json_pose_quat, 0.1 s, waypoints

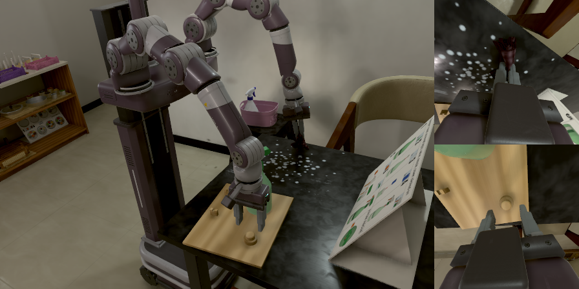R 543 -303 828, -2 1 -100, 99 12 -2, 53. L 470 207 824, 17 -1 -99, 92 36 16, 8. Base. Camera 926 -914 1488, -53 69 -49, 82 56 -10
{"right": {"position": [0.543, -0.303, 0.828], "rotation": [0.011, -0.663, -0.748, 0.005], "gripper": 0.053}, "left": {"position": [0.470, 0.207, 0.824], "rotation": [0.073, 0.565, 0.821, 0.045], "gripper": 0.008}, "base": [0.000, 0.000, 0.000]}

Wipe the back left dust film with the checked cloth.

{"right": {"position": [0.544, -0.304, 0.828], "rotation": [0.002, -0.660, -0.752, 0.000]}, "left": {"position": [0.389, 0.309, 0.824], "rotation": [0.047, 0.422, 0.904, 0.041], "gripper": 0.006}, "base": [0.000, -0.001, 0.000]}
